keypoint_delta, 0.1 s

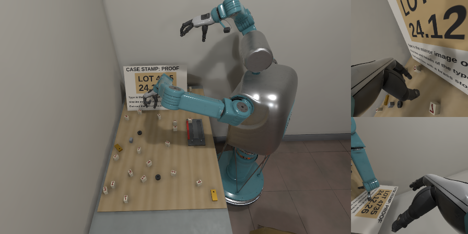R 84 402 956, -29 89 35, -95 -30 -4, 96, tips 15 -12 123, 21 106 124, 4 106 125. L -174 823 898, -3 98 -17, 98 0 -18, 21, tips 15 -21 125, 16 -72 126, 7 -44 74. Base. Camera 925, -1 72 70, 100 1 0

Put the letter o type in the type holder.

R500500500 L444503503503503516499503534t500500500i500500500m500500499 B500500500
